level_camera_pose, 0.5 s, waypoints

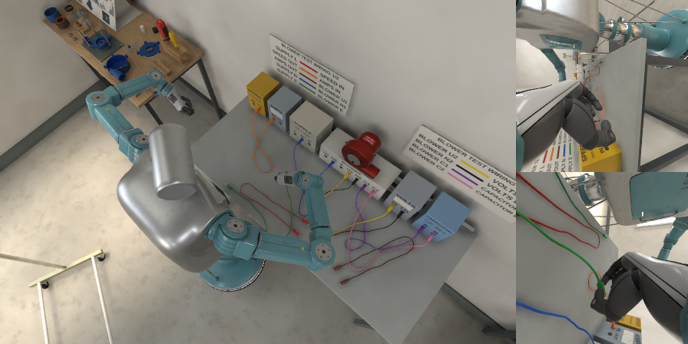R -8 1271 554, 2 79 61, -100 2 1, 3, tips 18 34 106, 18 58 108, 7 45 63. L -451 1219 918, 60 77 23, -36 0 93, 13, tips 17 -27 107, 17 -67 108, 7 -44 74. Base. Camera 1358, -10 91 41, 99 11 0
R498818388502579561400502501003t500500500i500500500m500500500 L387805479560577523464500593013t500500500i500500500m500500500 B500500500

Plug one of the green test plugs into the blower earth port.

R543822383538581545419505558000t501507496i501492495
